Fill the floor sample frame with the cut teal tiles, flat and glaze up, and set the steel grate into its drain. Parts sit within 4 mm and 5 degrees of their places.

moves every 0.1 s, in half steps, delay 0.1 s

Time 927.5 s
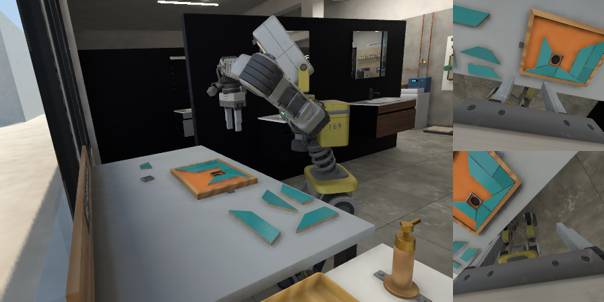C515 R510538562500600500508500600110e542495627 L503542485500600501455499590055e520498415

L502500496
hold
hold
B497500505
B490500519
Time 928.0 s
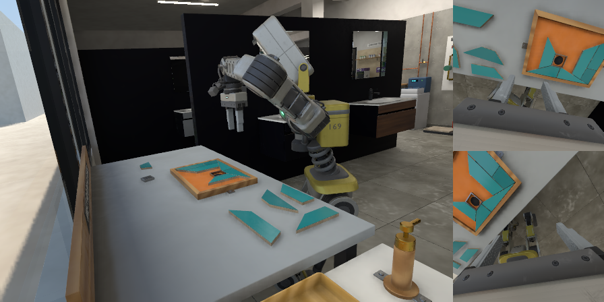C515 R510538563500600500508500600110e542495626 L504542483500600500455500589055e521498414

L502500499 B480499537
B472499551
R502498499 L503500498 B469499557
B472499553
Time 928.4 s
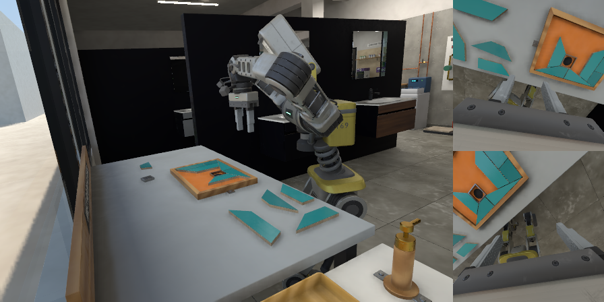C515 R514538555500600500499500600110e539495622 L515542475500600500447500585055e539498408

B479499541
R498502501 B488499523
L497500502 B497499510
B501500510
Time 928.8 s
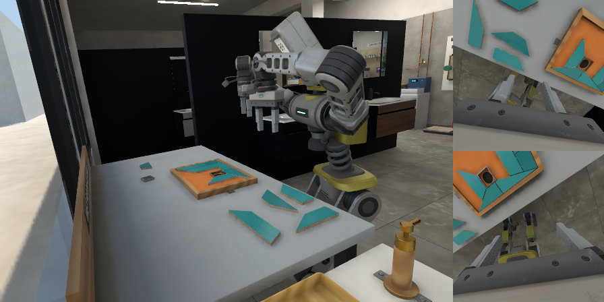C515 R519537546500600500486500599110e535495615 L531542467500600500437500577055e563499403

R498500501 B502500520
B500500532
R502500499 B500500543
L502500499 B500500553
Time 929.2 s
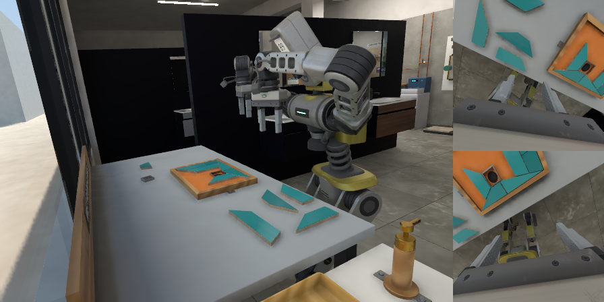C515 R517538543500600500482500598110e529495612 L532542464500600500433500575055e569498402

R499500498 B500500561
B499500568
B499500573
L500500500500498500500 B500500577
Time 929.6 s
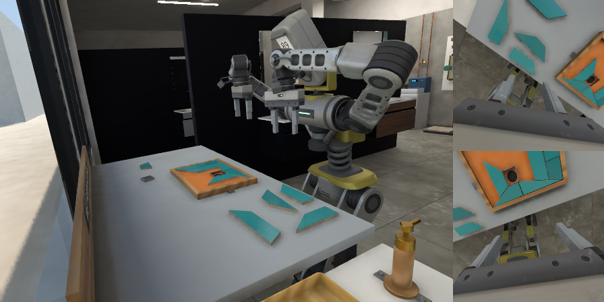C515 R514538527500600500464500593110e514495598 L543542452500600500420500561055e590499398

R499500498 B500500578
B500500579
B500500578
B500500576
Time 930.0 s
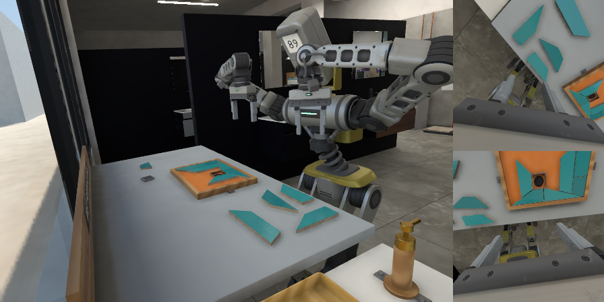C515 R514538506500600500443500582110e497495576 L560542441500600500408500540055e618499399

B500500571
B500500565
B500500558
B500500550
